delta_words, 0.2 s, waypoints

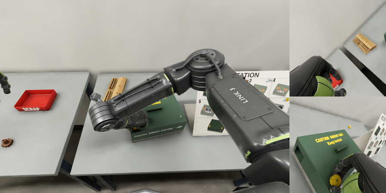R -38 512 285, 0 100 1, 77 -1 64, 18, tips 14 29 123, 24 62 125, 5 61 123, -10 42 56, -22 41 51. L -403 294 260, -1 100 0, -15 0 -99, 11, tips 15 -29 124, 15 -65 126, 6 -44 74, -10 -40 66, -21 -39 59. Base. Camera 628, 0 76 65, 100 0 0

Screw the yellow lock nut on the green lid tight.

R right 1 away 1 tipaway 0 close 15t502510498i499495499m500497499r500500500l500500500 L right 0 tipaway 0 close 1t500500500i500500500m500500500r500500500l501500499 B500500500
